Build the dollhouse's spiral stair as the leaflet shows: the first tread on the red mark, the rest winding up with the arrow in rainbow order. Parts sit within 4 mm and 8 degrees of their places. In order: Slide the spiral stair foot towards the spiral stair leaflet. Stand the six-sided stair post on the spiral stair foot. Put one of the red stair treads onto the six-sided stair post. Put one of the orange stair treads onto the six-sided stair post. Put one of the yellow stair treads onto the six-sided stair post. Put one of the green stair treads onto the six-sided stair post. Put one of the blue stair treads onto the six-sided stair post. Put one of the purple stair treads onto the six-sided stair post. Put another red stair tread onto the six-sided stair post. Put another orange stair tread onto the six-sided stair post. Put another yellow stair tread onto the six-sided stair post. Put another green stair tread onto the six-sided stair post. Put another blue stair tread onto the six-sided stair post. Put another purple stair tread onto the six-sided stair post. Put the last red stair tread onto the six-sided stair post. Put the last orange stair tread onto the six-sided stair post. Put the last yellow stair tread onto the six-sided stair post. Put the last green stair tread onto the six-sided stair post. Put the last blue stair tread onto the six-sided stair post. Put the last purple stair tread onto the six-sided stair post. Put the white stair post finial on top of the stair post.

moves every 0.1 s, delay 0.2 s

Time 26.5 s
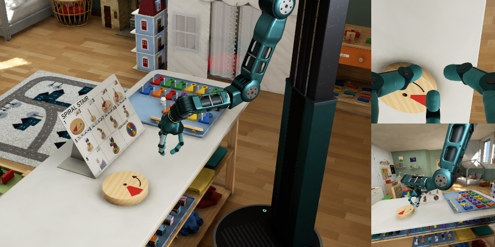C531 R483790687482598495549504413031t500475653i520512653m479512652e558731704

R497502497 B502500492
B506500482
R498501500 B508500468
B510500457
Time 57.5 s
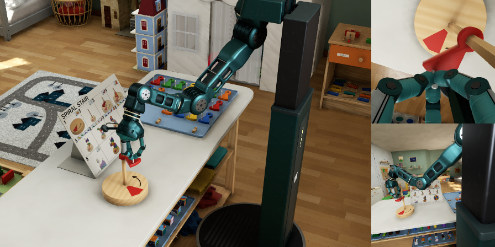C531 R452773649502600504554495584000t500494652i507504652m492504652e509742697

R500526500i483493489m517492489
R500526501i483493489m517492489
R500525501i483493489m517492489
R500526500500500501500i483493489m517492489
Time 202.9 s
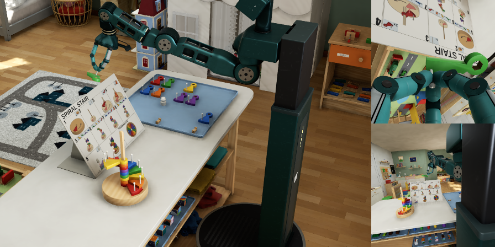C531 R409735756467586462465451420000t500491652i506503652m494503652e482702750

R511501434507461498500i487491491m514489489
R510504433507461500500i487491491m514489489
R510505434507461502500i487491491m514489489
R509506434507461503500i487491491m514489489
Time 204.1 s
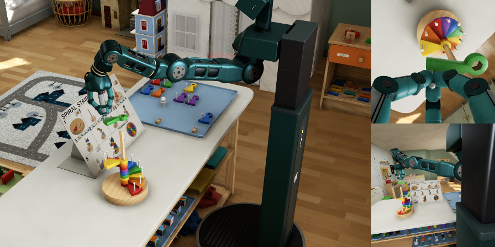C531 R426738669511599493595488472000t500491652i506503651m494503652e490707694

R507504479502490503500i488491491m514488489
R502502492i488491492m514488490
Ri488491492m514488490
R500500501499500500500i488491491m514488489
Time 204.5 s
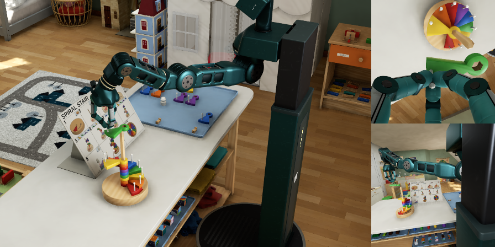C531 R432739649501600502600498505000t500491652i506503651m494503652e496711685

R500500501i488490491m514488489
Ri488490491m514488489
R499499501i488490491m514488489
R496500506i488490491m514488489
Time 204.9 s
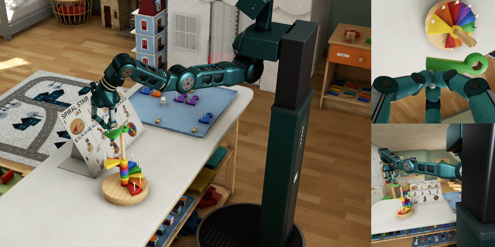C531 R432740648501600502600499507000t500491652i506503651m494503652e496712684

R492500512i488490492m514488489
R492501513501501500500i488490492m514488489
R493501510i488490492m514488489
R496503506i488490491m514488489
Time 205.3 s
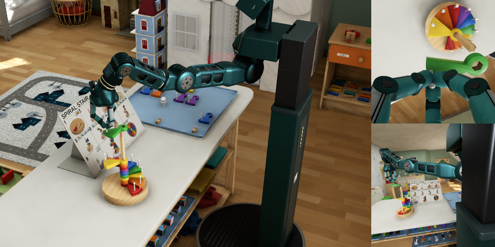C531 R430740651501600501600499507000t500491652i506503652m494503652e495712686

R499505502i488490491m514488489
R500507500i488490491m514488489
R500508500i488490491m514488489
R501509500i488490491m514488489
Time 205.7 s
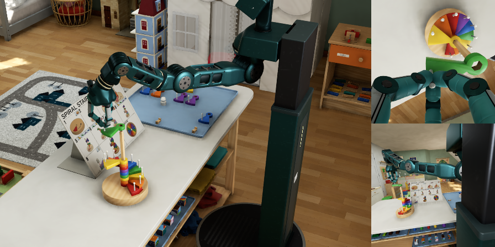C531 R428741654501600502600499506000t500491652i506503652m494503652e494713687

R501509500i488490491m514488489
R500510500i488490491m514487489
R500511500i488490492m514487489
Ri489490492m514487489
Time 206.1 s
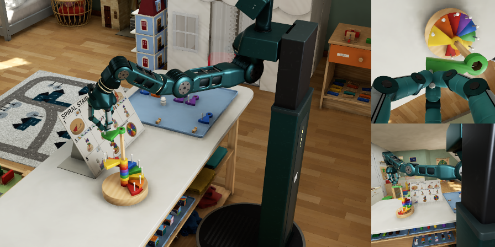C531 R428745653501600502600499506000t500491652i506503652m494503652e493718687

R500502500i489490492m514487489
Ri488490491m514487489
Ri488490491m513487489
R501500500i488490491m513487489
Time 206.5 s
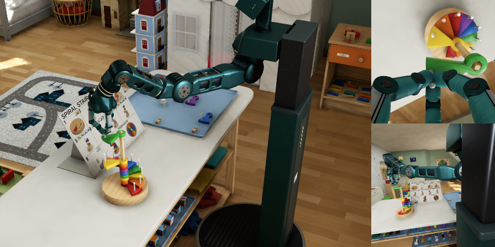C531 R428748653501600502600499506000t500491652i506503652m494503652e493721687

R500504500i489490492m513487489
R500509500i489490492m513487489
R500515500i489490492m513487489
R501521500501499499500i489490492m513487489
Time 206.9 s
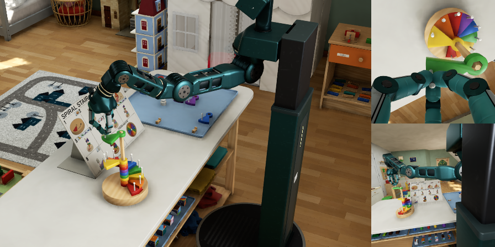C531 R428749653501600502600499506000t500491652i506503652m494503652e493722687

R501525500i489490492m513487489
R501526500501499499500i489490492m513487489
R501526500i489490492m513487489
R501525500501499500500i489490492m513487489
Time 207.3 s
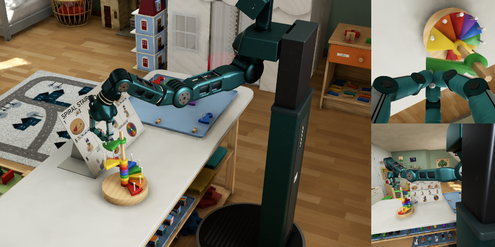C531 R429757653501600503600498507000t500491652i506503652m494503652e493729687

R500523500i489490492m513487489
R500521500501500499500i489490492m513487489
R500518500i489490492m513487489
R500515500i489490492m513487489
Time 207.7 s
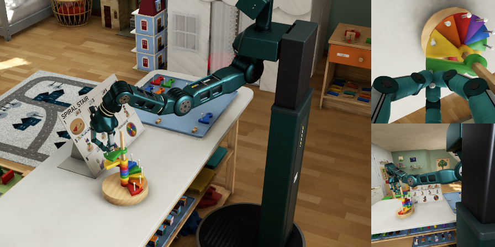C531 R429768653502600505600498508000t500491652i506503652m494503652e494738687

R500511499i489490492m513487489
R500509499i489490492m513487489
R500506499i489490492m513487489
R500503499i489490492m513487489
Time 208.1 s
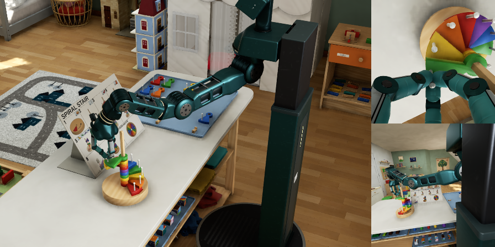C531 R429775653503600505600497508000t500491652i506503652m494503652e495741687

Ri489490492m513487489
R500500500i489490492m513487489
Ri489490492m513487489
Ri489490492m513487489
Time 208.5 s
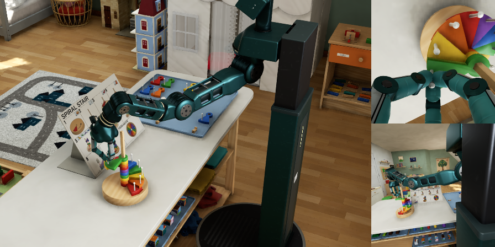C531 R429777652503600505600497508000t500491652i506503652m494503652e495742687

Rt500510495i492492494m510491492
Rt500503498i497497498m503496497
R500499500t500499500i501500500m499500500
Rt500499500i501501500
Rt500498500i502501500m499501500
Rt500498500i502501500m498501500
Rt500494500i506504500m494503500
Rt500492500i508505500m492505500
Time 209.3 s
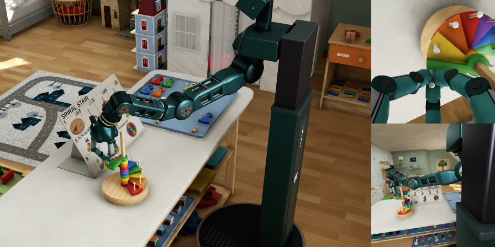C531 R429777652503600505600497508003t500488652i507504652m492505652e495742687

Rt500494500
hold
hold
Ri501501500
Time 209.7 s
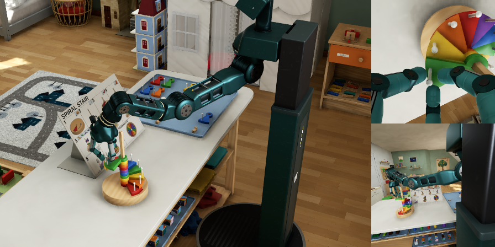C531 R429777652503600505600497508018t500481652i514508652m486508652e495742687

R500499500
R500496500
R499491500
R497481499
R493471499499502500500
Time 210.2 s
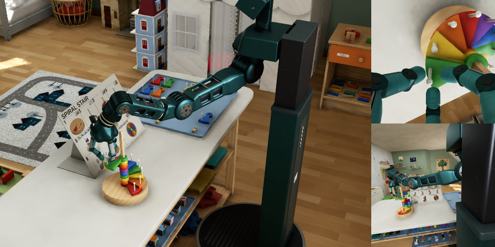C531 R429777652503600505600497508021t500480652i516509652m484509652e495741687

R486463506496508501500
R480460517492515501500
R474464529486524501500
R470472537481531500500
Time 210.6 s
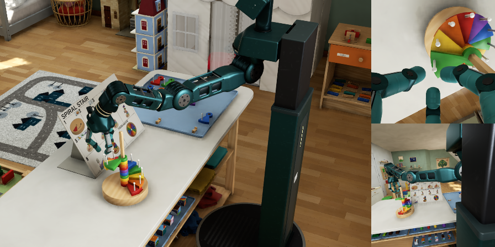C531 R425765653503600503600497503022t500480652i516509652m484509652e493728687

R469482540477536498500
R469488540475540497500
R470492541475541497500
R470492541475541497500
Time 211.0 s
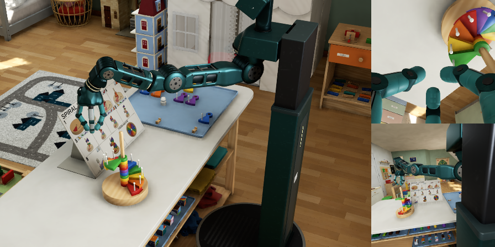C531 R414753665499598480594494467022t500480652i516509652m484509652e486718700

R470493544475542497500
R470493548475542497500
R471493552476542497500
R472493555477542497500
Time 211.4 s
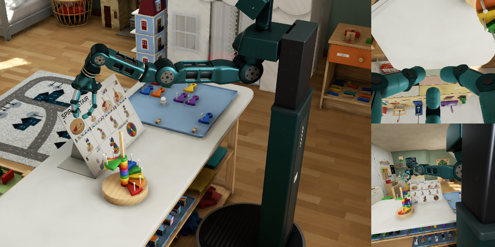C531 R400749682481584449558468425022t500480652i516509652m484509652e480720716

R475493558478541498500
R478494561479540498500
R482495563480539498500
R485495564481538499500
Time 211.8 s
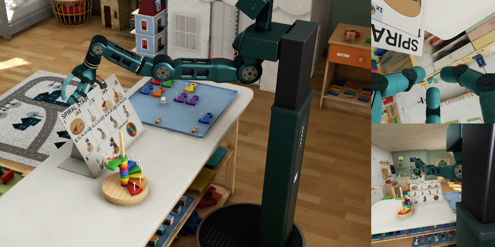C531 R385745708445563446499434424022t500480652i516509652m484509652e478723730

R490496564481537500500
R494496565482536500500
R498499565482535500500
R501499565482535500500
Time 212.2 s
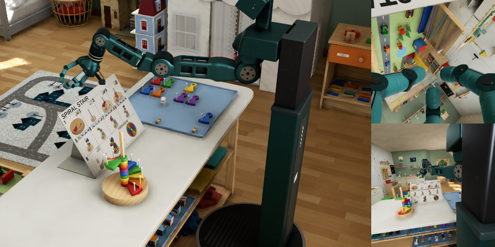C531 R378742733422552465466418454022t500480652i516509652m484509652e478725743

R505501565483535500500
R508501564483534501500
R513504563482534502500
R516505563482534502500
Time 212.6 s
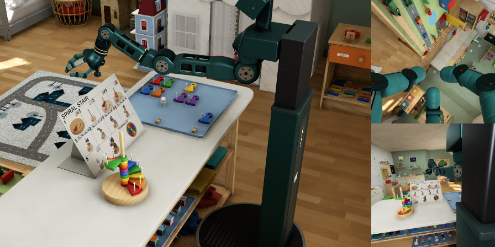C531 R378742766412547501453412506022t500480652i516509652m484509652e479727754

R520508562482534502500
R522510560482534503500
R526514558481534503500
R528516556481534504500
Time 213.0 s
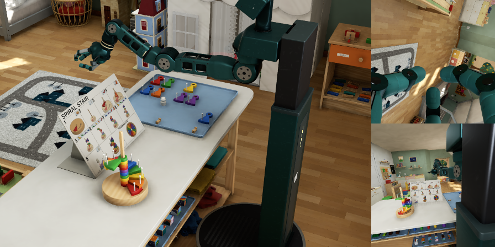C531 R385744795419549532471419551022t500480652i516509652m484509652e483730765

R531519554481534504500
R533523552480534505500
R535526549479534506500
R536530546479533507500
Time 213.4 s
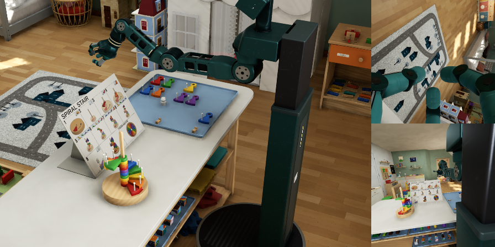C531 R398752820439558554509437578022t500480652i516509652m484509652e488734775

R537534543479533508500
R538537540479533509500
R539539536478533509500
R540541533477533510500
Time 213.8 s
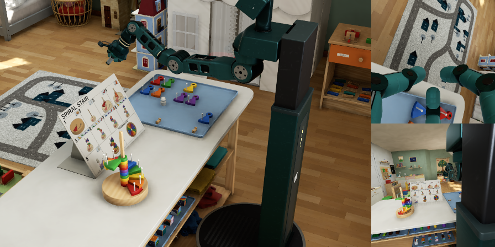C531 R412763839459570559549463579022t500480652i516509652m484509652e495742785

R540543530478532512500
R541545527478532513500
R538545523478530513500
R533541519481526512500
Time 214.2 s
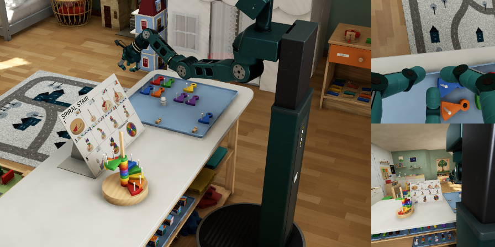C531 R432783856476586546589500546022t500480652i516509652m484509652e506754793

R520525511489516507500
hold
R500500500
hold
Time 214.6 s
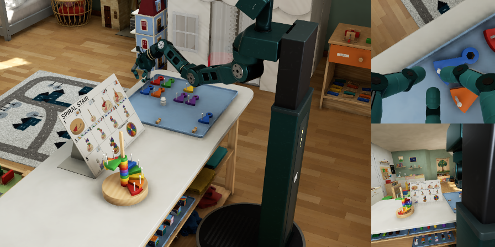C531 R446800863476592530597523507022t500480652i516509652m484509652e516764796

R500502501500501500500
R502513504497504502500
R504524507496506503500
R503522506497504502500
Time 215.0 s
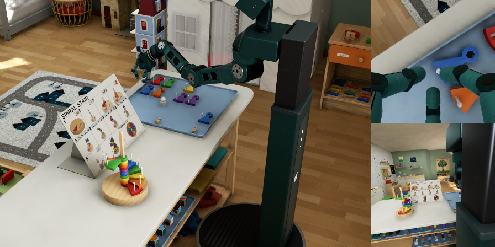C531 R446800863476592530597523507022t500480652i516509652m484509652e516764796

R500513503
R499505501
hold
hold
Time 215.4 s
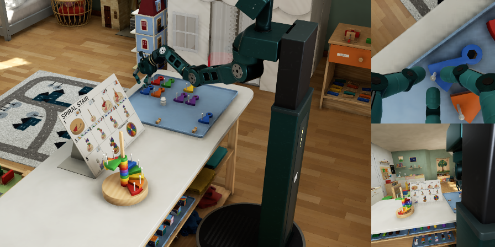C531 R447809866475593527597526500022t500480652i516509652m484509652e518764797

R500509500t500503500i498499500m502499500
R500517501500501500500t500505500i497498500m504498500
R500514501t500505500
R499505500t500505500i496498500m504498500
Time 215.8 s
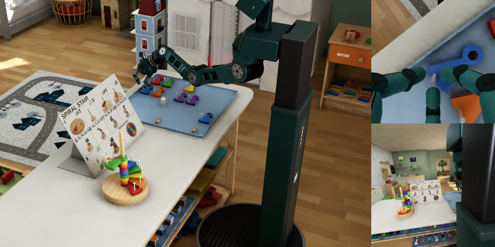C531 R446810866475593528597526500021t500481652i516509652m484509652e518764797

Rt500505500i496498500m504498500
R500498500t500505500i496498500m504498500
R500495500t500505500i496498500m504498500
R501491499499500500500t500505500i496498500m504498500
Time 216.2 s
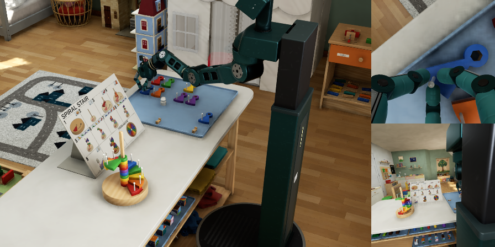C531 R446814866475593528596526499010t500487652i512507652m488507652e517764797

R503483496497500498500t500505500i496498500m504497500
R506476492495500496500t500501500i499500500m501499500
R512472485492500492500t500505497i493496496m507496496
R519471479488500489500t500509494i487493491m513493491
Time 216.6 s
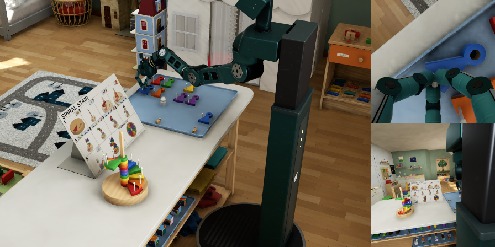C531 R447811866475593527597526499003t500492653i509505653m491505653e517764797

R521471477486500488500t500513492i483490488m516491488
R521473478487500488500i484491489
R517480483489500490500t500511494m515492490
R511486488492500493500
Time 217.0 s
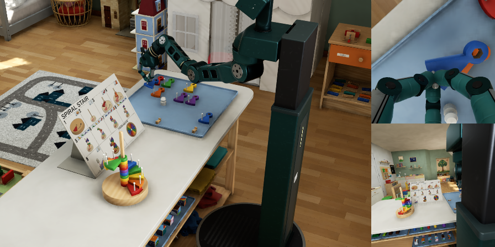C531 R454798857489599511599511496000t500494652i508504652m493504652e516760799

R505493494496500496500
hold
hold
hold
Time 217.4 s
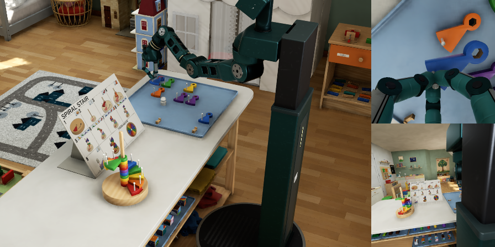C531 R460791851500600500600500495000t500494652i508504652m493504652e515755800

R494492498502497500500
R487483496504493501500
R476470492507486502500
R468461488509481503500
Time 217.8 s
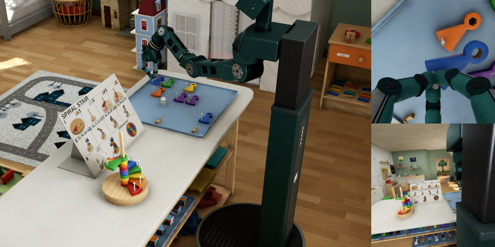C531 R459790851500600501600500497000t500494652i508504652m493504652e514754800

R462455482512475503500
R460455479515471502500
R459460476519466500500
R459466474522461498500
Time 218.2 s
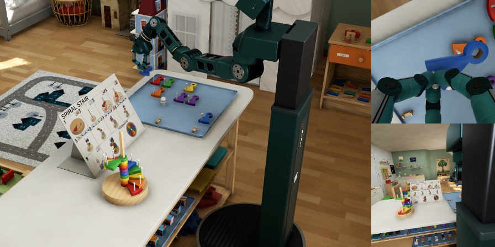C531 R448777847495599511598502519000t500494652i508504652m493504652e507744798

R460473472523459497500
R461477471523458497500
R463481469522457497500
R465485467521457497500
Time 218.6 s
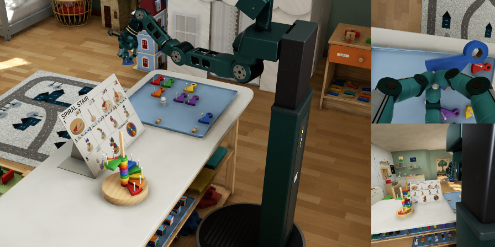C531 R427759836481591538569485571000t500494652i508504652m493504652e497733790

R468488465520457497500
R470488462520456497500
R472489458519456497500
R475490455517455497500
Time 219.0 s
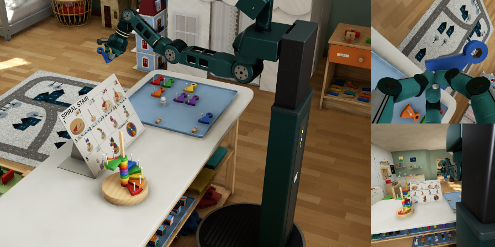C531 R411752822457578545513455589000t500494652i508504652m493504652e490727780

R479491452516455497500
R483491450516455497500t500510494m515493490
R486490449516455498500m515493490
R488487448515454500500m515493490
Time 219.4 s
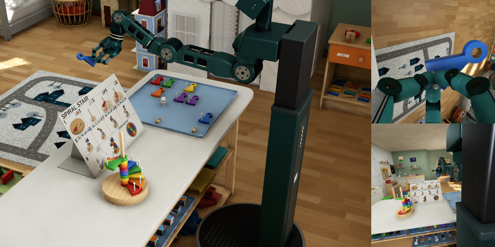C531 R401748805436571531463436567000t500494652i508504652m493504652e485722772

R492487447514454500500m515493490
R496486446514454500500m515493490
R501486445514454501500m515493490
R507487445515453500500m515493490
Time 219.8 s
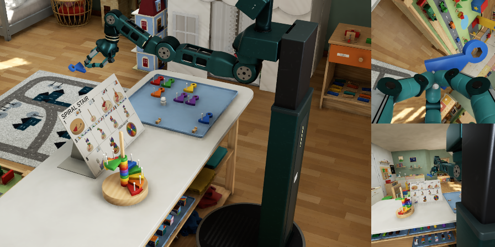C531 R394742778427568495432427505000t500494651i508504652m493504651e482716763

R512489445515454499500i484492490m515493491
R515489444514454499500i484492490m515493491
R519491443513453499500i484492489m516493490
R522492443513453499500i484492489m516493490
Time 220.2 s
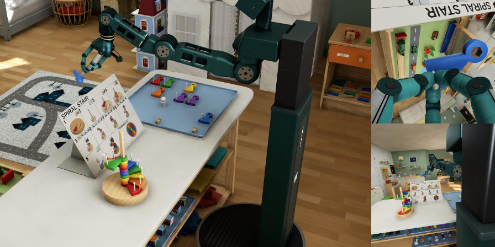C531 R396737756439572466446432451000t500494651i508504652m493504651e480710753

R524494443513454499500i484492489m516493490
R526496442513454499500i484492490m516493491
R528498441513453499500i484492490m516493491
R528500440513454500500i484492490m516493490
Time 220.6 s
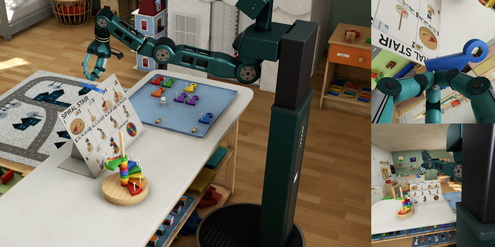C531 R407734728476583450501448414000t500494651i507504651m493504652e479709739

R526501440513454502500i484492490m516493490
R525503439512454504500i484492490m516493490
R523505438512455506500i484492490m516493490
R522506437512456508500i484492490m516493490
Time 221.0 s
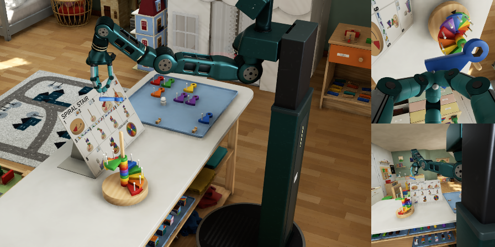C531 R419734705505591460553464423000t500494651i507504651m493504652e480712721

R522506437511457509500i484492490m516493490
R523507438510459510500i484492490m516493490
R524507443509463511500i484492490m516493490
R522507450508469510500i484492490m516493490
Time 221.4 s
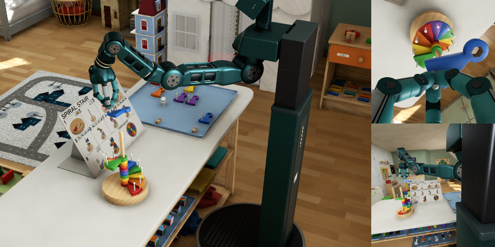C531 R430736675513598489596484477000t500494651i508504652m493504652e486718699

R515506466506479507500i484492490m516493490
R509505482503488504500i484492490m516493490
R504503493i484492490m516493490
R501501499500499500500i484492490m516493490
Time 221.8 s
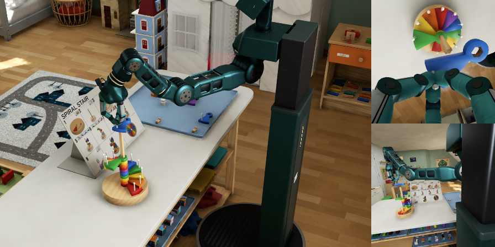C531 R439739654500600505598498522000t500494651i508504652m493504652e495726684

Ri484492490m516493490
R500500500i484492490m516493490
R499500499i484492490m517493490
R493500495499501499500i484492490m517493490
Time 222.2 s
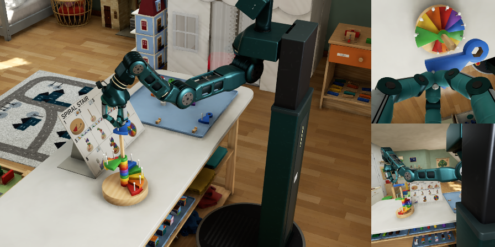C531 R440740652499600506596500526000t500494651i508504652m493504652e496727683

R487500490498502498500i484493490m517493490
R487500489498503498500i483493490m517493490
R490501491498502499500i483493490m517493490
R494504495i483493490m517493490
